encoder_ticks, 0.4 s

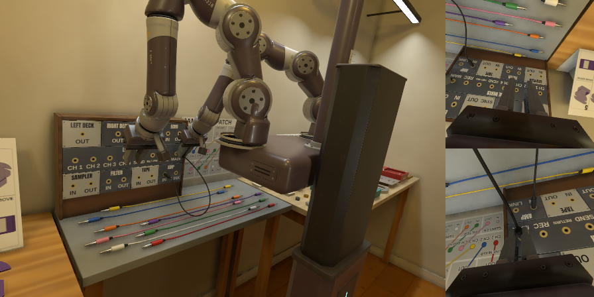R joints -48 36 26 96 76 -29 -34, 457 100 210, 64 1 -77, -1 100 0, 12. L joints 57 16 29 137 -54 -42 -5, 314 361 248, 64 0 -77, 1 100 1, 22. Torso joints 829. Base. Camera -372 647 456, 72 -66 -21, -65 -75 12
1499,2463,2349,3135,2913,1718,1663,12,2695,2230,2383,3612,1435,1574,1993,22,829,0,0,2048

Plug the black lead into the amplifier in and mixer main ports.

1528,2498,2318,3103,2930,1734,1614,0,2692,2231,2383,3610,1437,1575,1994,22,829,0,0,2048
